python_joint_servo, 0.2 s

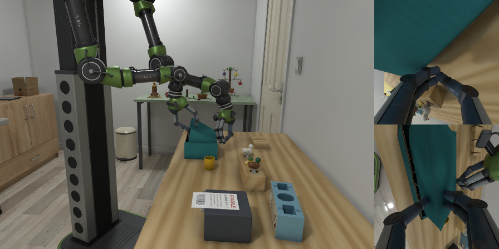R joints -40 2 91 2 -101 19, 441 58 130, 50 19 -84, 79 31 54, 24, tips 0 -21 144, 12 20 146, -12 20 146. L joints -6 13 67 -8 -59 -106, 575 111 68, 4 -52 -85, 53 74 -42, 0, tips 0 7 145, 12 -2 146, -12 -3 146. Torso joints 803. Base. Camera 923 -987 423, -42 87 -24, 90 44 1
right.servo_j([-0.702, 0.042, 1.596, 0.043, -1.762, 0.337])
right.gripper.move(0.024)
right.move_thumb(0.000, -0.021, 0.144)
right.move_index(0.012, 0.020, 0.146)
right.move_middle(-0.012, 0.020, 0.146)
left.servo_j([-0.104, 0.222, 1.170, -0.135, -1.024, -1.850])
left.gripper.move(0.000)
left.move_thumb(0.000, 0.007, 0.145)
left.move_index(0.012, -0.002, 0.146)
left.move_middle(-0.012, -0.003, 0.146)
torso.move(0.803)
base.move(0.000, 0.000, 0.000)

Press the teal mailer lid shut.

right.servo_j([-0.721, -0.014, 1.614, 0.014, -1.643, 0.350])
right.gripper.move(0.022)
right.move_thumb(0.000, -0.019, 0.144)
right.move_middle(-0.012, 0.019, 0.146)
left.servo_j([-0.105, 0.222, 1.169, -0.136, -1.022, -1.849])
left.move_thumb(0.000, 0.005, 0.144)
left.move_index(0.012, -0.001, 0.145)
left.move_middle(-0.012, -0.002, 0.145)
